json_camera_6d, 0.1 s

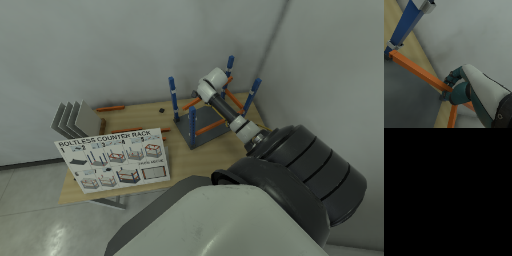R 84 -188 835, 25 38 89, -48 -74 46, 9, tips 15 36 124, 24 59 125, 6 59 125, -10 41 58, -21 38 54. Base. Head -38 57. Camera 809, 0 -54 -84
{"arm": {"position": [0.084, -0.188, 0.835], "rotation": [-0.837, 0.547, 0.004, -0.485, -0.744, 0.460], "gripper": 0.009, "thumb": [0.015, 0.036, 0.124], "index": [0.024, 0.059, 0.125], "middle": [0.006, 0.059, 0.125], "ring": [-0.010, 0.041, 0.058], "little": [-0.021, 0.038, 0.054]}, "base": [0.000, 0.000, 0.000], "head": [-0.671, 0.999]}

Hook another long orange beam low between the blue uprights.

{"arm": {"position": [0.073, -0.186, 0.841], "rotation": [-0.842, 0.540, -0.010, -0.484, -0.745, 0.459], "gripper": 0.000, "thumb": [0.017, 0.054, 0.117], "index": [0.022, 0.049, 0.122], "middle": [0.006, 0.050, 0.121], "ring": [-0.010, 0.041, 0.058], "little": [-0.020, 0.038, 0.054]}, "base": [0.000, 0.000, 0.000], "head": [-0.672, 0.996]}
